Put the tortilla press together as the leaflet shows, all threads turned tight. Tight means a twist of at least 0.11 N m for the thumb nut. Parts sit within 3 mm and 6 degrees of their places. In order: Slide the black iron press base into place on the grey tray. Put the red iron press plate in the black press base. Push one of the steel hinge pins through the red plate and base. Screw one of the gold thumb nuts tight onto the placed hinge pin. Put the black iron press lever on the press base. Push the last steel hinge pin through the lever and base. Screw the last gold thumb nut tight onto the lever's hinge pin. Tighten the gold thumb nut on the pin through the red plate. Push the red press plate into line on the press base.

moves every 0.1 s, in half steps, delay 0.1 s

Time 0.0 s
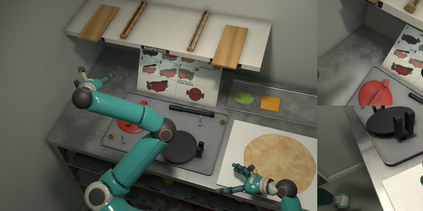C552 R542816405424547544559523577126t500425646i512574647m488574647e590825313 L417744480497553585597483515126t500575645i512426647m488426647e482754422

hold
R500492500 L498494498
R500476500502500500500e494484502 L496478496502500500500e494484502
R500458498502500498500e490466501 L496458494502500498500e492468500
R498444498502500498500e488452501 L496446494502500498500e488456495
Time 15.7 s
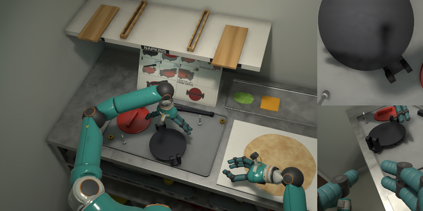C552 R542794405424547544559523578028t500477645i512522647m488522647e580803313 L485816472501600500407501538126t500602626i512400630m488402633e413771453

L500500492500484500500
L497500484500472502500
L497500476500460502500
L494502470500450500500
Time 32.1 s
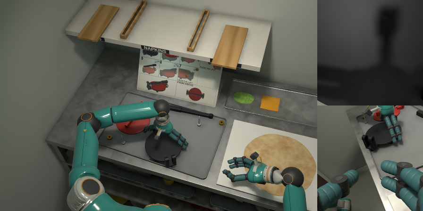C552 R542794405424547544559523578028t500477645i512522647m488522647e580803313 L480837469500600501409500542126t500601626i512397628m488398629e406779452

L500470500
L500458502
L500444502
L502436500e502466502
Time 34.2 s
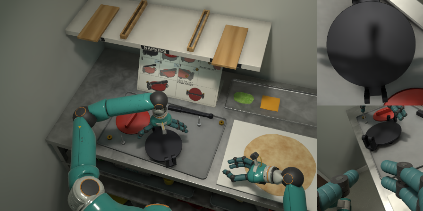C552 R542794405424547544559523578028t500477645i512522647m488522647e580803313 L478816461500600501403501478126t500601626i512397629m488398629e404769452

L500502496500490500500
hold
L500500500
hold
L500500500500498500500
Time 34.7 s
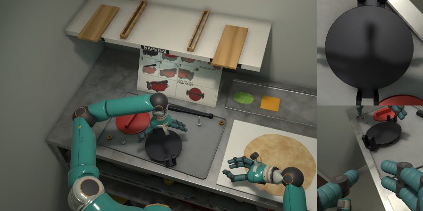C552 R542794405424547544559523578028t500477645i512522647m488522647e580803313 L478816460500600501404500471126t500601626i512397629m488398629e404769452

L500502500500494500500
L500504500500490500500
L500508500500480500500
L500512500500472500500e498498500
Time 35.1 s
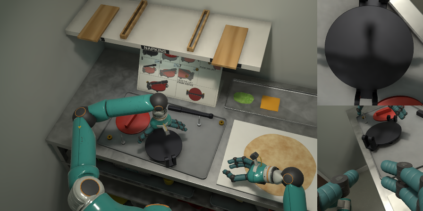C552 R542794405424547544559523578028t500477645i512522647m488522647e580803313 L478817460500600501406501465126t500601626i512397629m488398629e404770452

L500514500500468500500
L498512500500468500500
L498512500500468500500
L500514500500466500500
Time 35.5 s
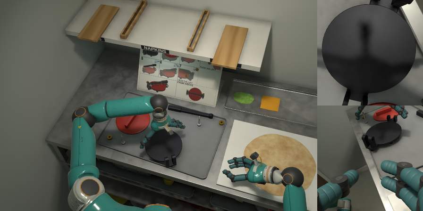C552 R542794405424547544559523578028t500477645i512522647m488522647e580803313 L478820460500600501418501443126t500601626i512397629m488398629e403770452

L500514500500466500500
L500514500500466500500
L500514502500466500500
L500514500500466500500
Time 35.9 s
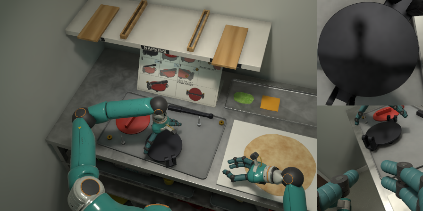C552 R542794405424547544559523578028t500477645i512522647m488522647e580803313 L478823460501600501435501424126t500601626i512397629m488398629e403772452

L498514500500466500500
L498514500500468500500
L500520500500472500500
L500528500500478500500
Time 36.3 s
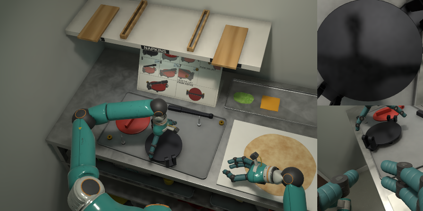C552 R542794405424547544559523578028t500477645i512522647m488522647e580803313 L478826460501600501457501410126t500601626i512397629m488398629e403773452

L500536500500486500500
L500540500500494500500
L500536500500498500500
L500530500
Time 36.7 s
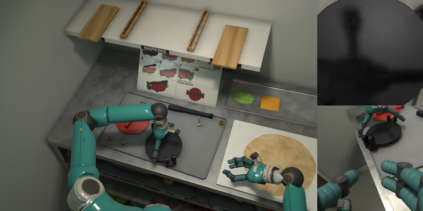C552 R542794405424547544559523578028t500477645i512522647m488522647e580803313 L478834460501600501465501406126t500601626i512397629m488398629e402777452

L500520500
L500512500
L500506500
hold
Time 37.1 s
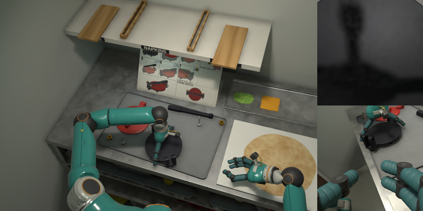C552 R542794405424547544559523578028t500477645i512522647m488522647e580803313 L478838460501600501465501406126t500601626i512397629m488398629e403779451

hold
Lt500492508i500510506m500510506
Lt500488510i500514508m500513508
Lt500488510i500512507m500513508
Lt500489508i500497498m500507505
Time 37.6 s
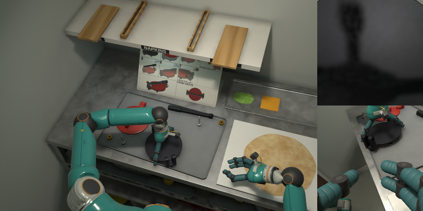C552 R542794405424547544559523578028t500477645i512522647m488522647e580803313 L478838460501600501465501406126t500594633i512406634m488406634e403779451

Lt500496502i500501501m500502501
Lt500489506i500508505m500508505
Lt500481509i500516509m500516509
Lt500481509m500517509
Lt500480510i500515508m500518509
Lt500480509
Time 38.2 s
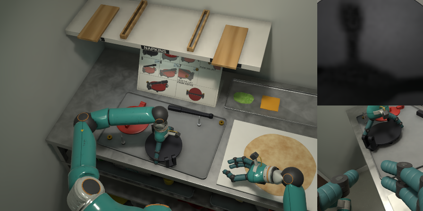C552 R542794405424547544559523578028t500477645i512522647m488522647e580803313 L478838460501600501465501406126t500590635i512408635m488409635e403779451

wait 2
L500504500
L500504502
L502504506
L505504510
L505504514
L507504520i500511506
